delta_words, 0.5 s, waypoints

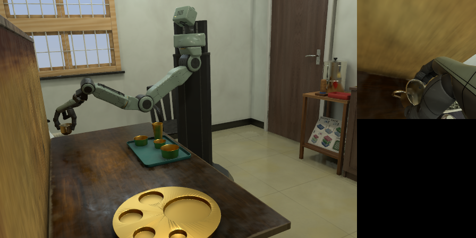R -641 395 1454, -10 99 1, -99 -11 11, 55, tips 20 18 149, 31 93 150, 8 92 150, -14 52 67. Base. Camera 1185, -1 25 97, 100 5 0

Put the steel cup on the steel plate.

R left 70 down 14 away 180 cw 5 close 15t501514498i499493500m500493499r500500500 B500500500
